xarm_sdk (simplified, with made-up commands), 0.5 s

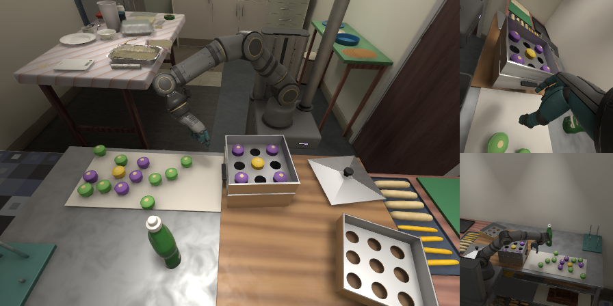R 331 -331 1040, -4 4 -100, 60 80 1, 37, tips 13 5 104, 13 73 105, 5 37 62. Base. Camera 864 -237 1554, -69 2 -73, -2 100 4
arm.set_servo_cartesian([331.1, -331.4, 1039.9, 179.7, -3.4, 143.4])
arm.set_gripper_position(395)
arm.move_thumb(12.6, 4.9, 104.2)
arm.move_index(12.8, 73.3, 105.3)
arm.move_middle(5.3, 36.5, 62.4)
base.move(0.0, 0.0, 0.0)

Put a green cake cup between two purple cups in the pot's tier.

arm.set_servo_cartesian([314.7, -394.0, 954.3, 180.2, -0.2, 142.1])
arm.set_gripper_position(392)
arm.move_thumb(12.6, 5.0, 104.2)
arm.move_index(12.9, 73.1, 105.3)
arm.move_middle(5.3, 36.2, 62.2)
